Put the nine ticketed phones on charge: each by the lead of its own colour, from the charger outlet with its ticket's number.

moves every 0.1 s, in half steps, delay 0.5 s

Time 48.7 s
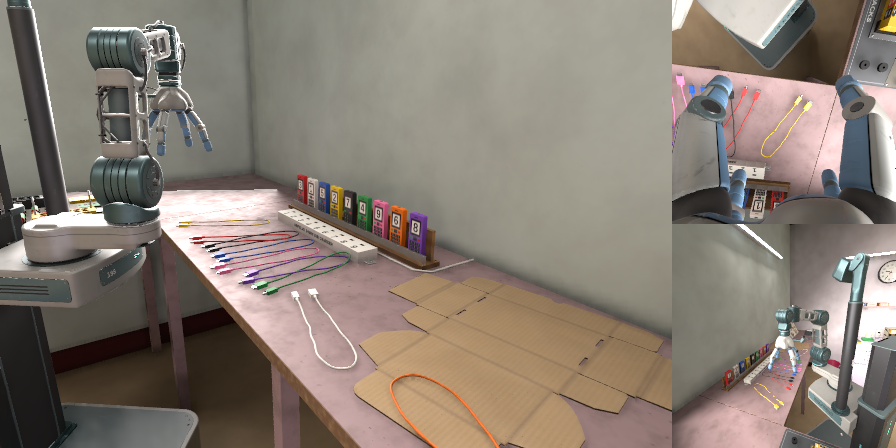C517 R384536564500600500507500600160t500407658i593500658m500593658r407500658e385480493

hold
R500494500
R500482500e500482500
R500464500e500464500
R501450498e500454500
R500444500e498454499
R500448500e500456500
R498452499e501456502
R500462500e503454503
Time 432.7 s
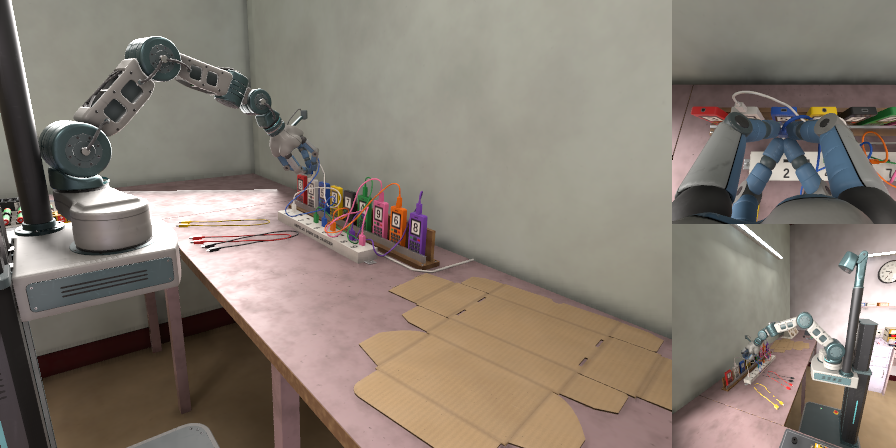C517 R476557590553577536494545411008t500482656i516500655m500509652r490500652e392482519

R509514505
R502516501
R498516499t500518490i475500484m500483489r517500489
R498518499t500522488i470500480m500478485r522500485
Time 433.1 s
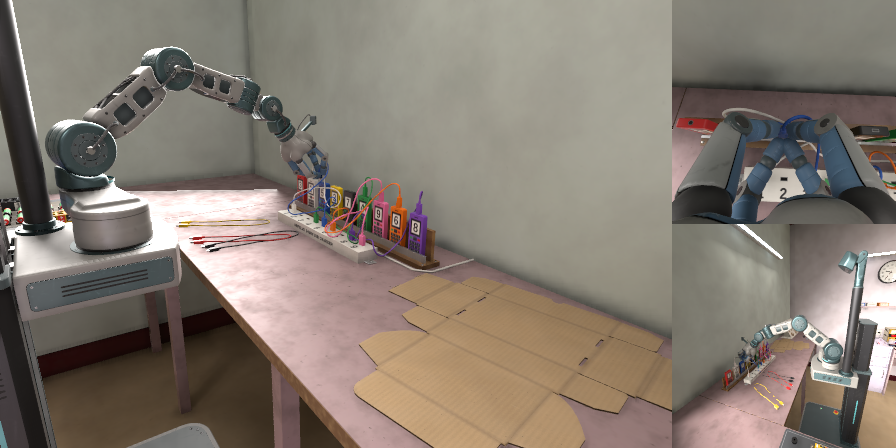C517 R483561594553577536498544410008t500482656i516500655m500509652r490500652e398487524

R500518500t500525485i466500475m500474480r526500480
R498516499498500501500t500528482i462500470m500470475r530500475
Rt500531478i459500464m500467470r534500470
Rt500534475i456500459m500464465r537500465
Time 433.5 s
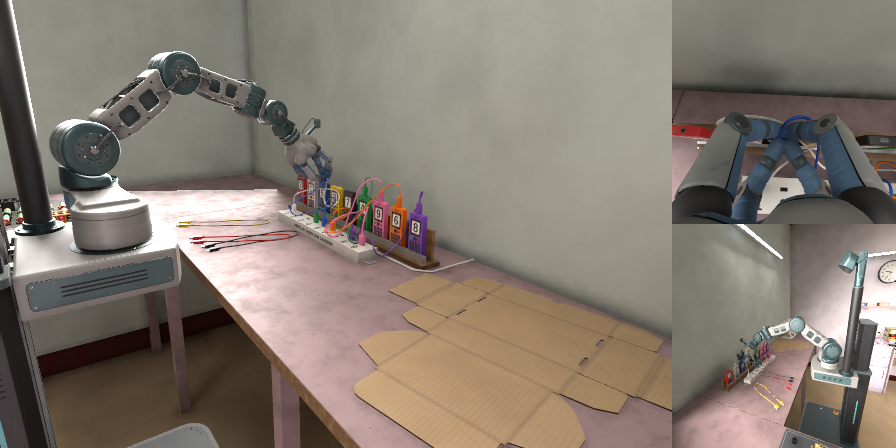C517 R485564596553576538499545411008t500481656i515500655m500509652r490500652e401489526

hold
R496516499t500533476
R496524499
R496526499
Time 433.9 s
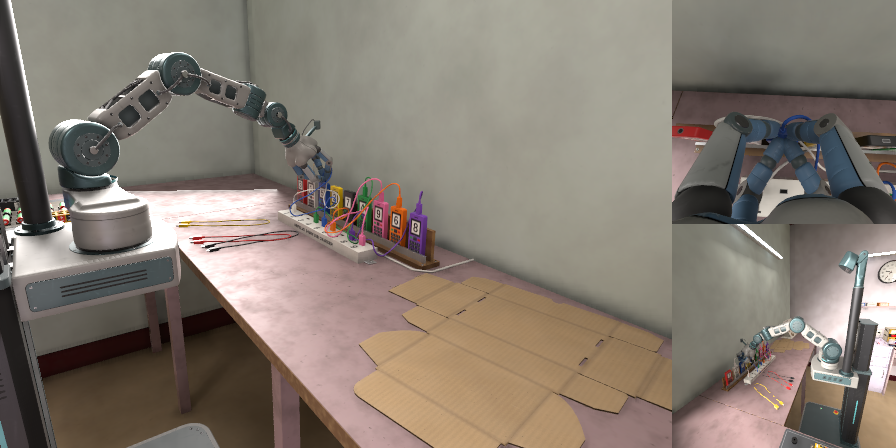C517 R485565596553576538499545411007t500482656i515500655m500508652r491500652e401490526

R496524499
hold
hold
R496516499
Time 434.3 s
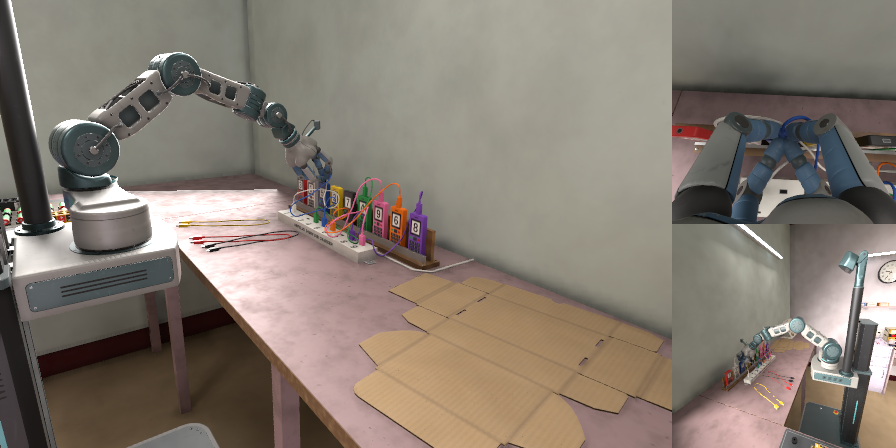C517 R485565596554575538499545411006t500482655i515500655m500508651r492500651e401490526

R496508499
R498502499
R498496499
R498494499
hold
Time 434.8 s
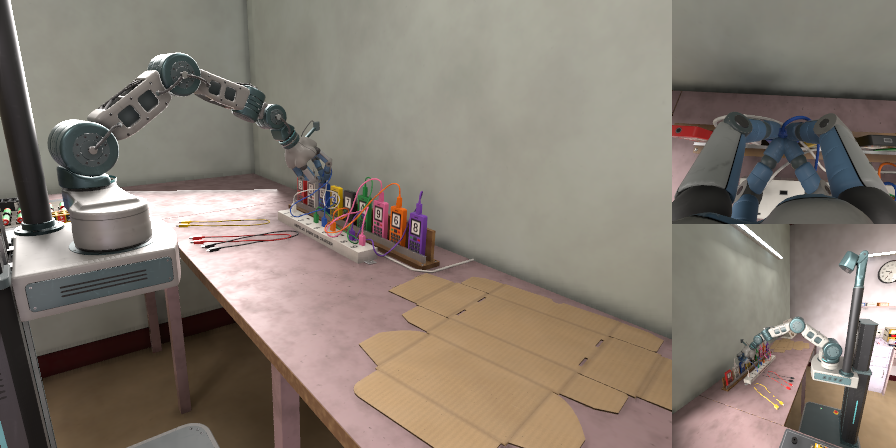C517 R485565596554575538499546411006t500482655i515500654m500508651r492500651e401490526

hold
R496500499t500530479i459500464m500468470r533500470
R497504497t500517490i476500484m500484488r516500488
R497506497t500499500i501500500m500508503r493500503
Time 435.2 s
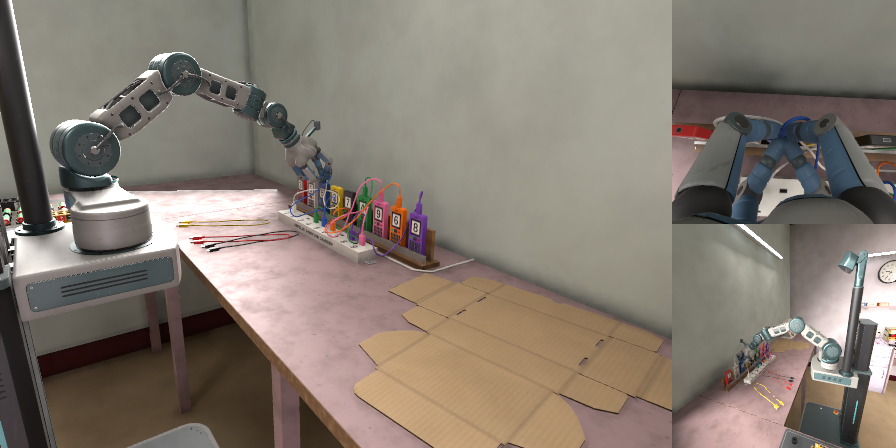C517 R485565596553576537499545411006t500482655i515500655m500508651r492500651e401489526

R497504497t500493502i511500503m500517506r483500506
R493500496t500493502i512500503
R488496492t500493502i511500503m500512504
R476486482t500497501
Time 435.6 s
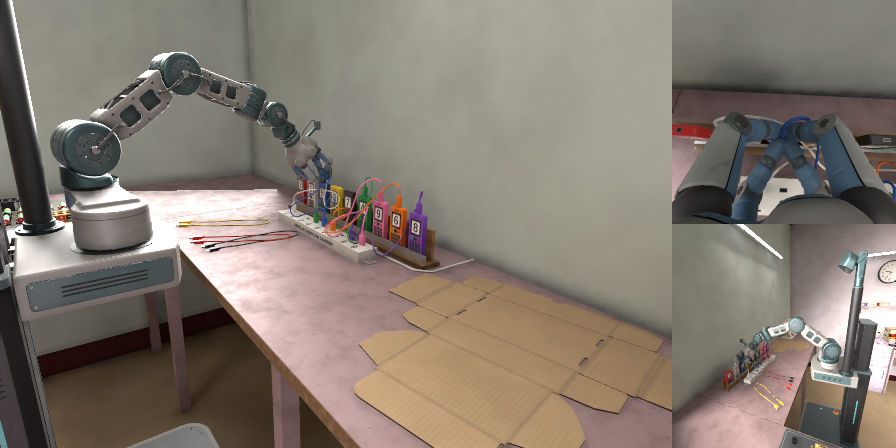C517 R485565596553576537498545411006t500482655i515500655m500508651r492500652e401489526

R464476473t500499500i501500500
R453472463498500506500t500501499
R443474454495500511500i498500499e460470459
R437482446488502517500t500501500
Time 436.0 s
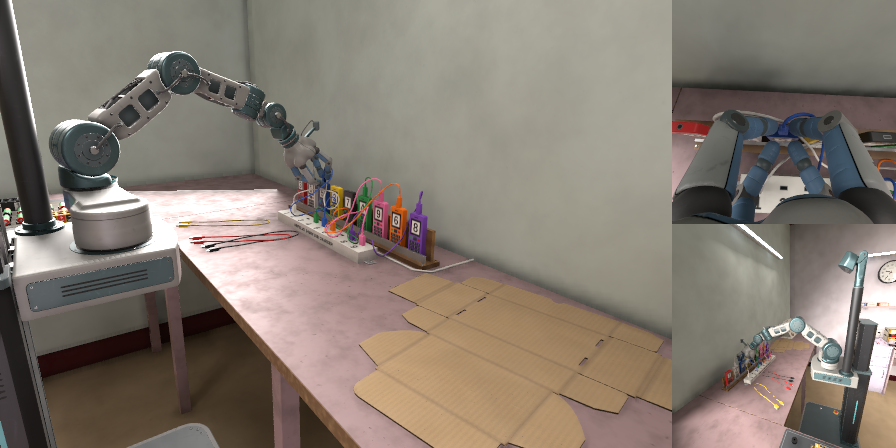C517 R484565595553576537499545411027t500475657i524500657m500522656r478500657e400489525

R432490440484502524500
R431498437481502530500i499500500
R432504436478502533500
R432504436476502532500
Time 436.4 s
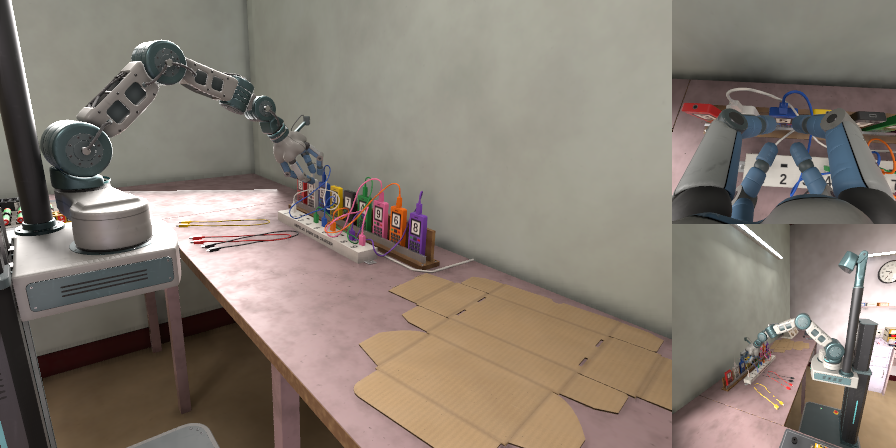C517 R476560589551578537498544410032t500474657i527500658m500525657r475500657e394484520

R431506437476502532500
R431508437475502534500
R432512436477504535500e502500492
R434524436477504535500
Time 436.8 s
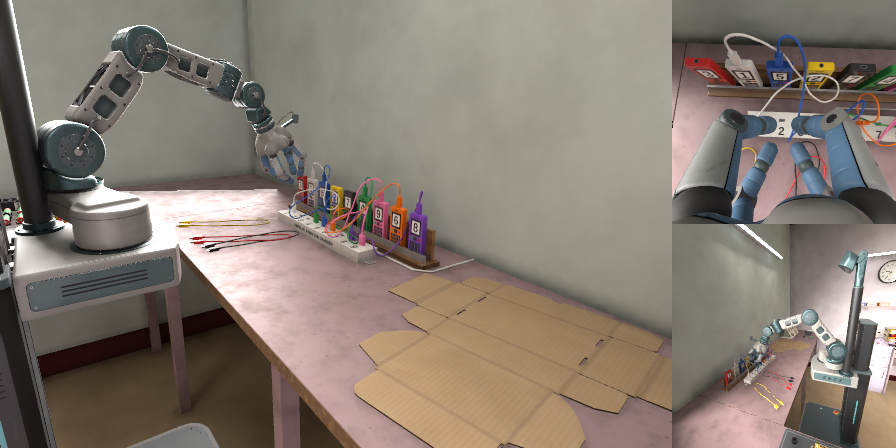C517 R461559576537589527490533406031t500474657i526500657m500525657r475500657e387477513

R434534436478502533500
R435542439478502533500
R434546436477502535500
R434548436477502535500
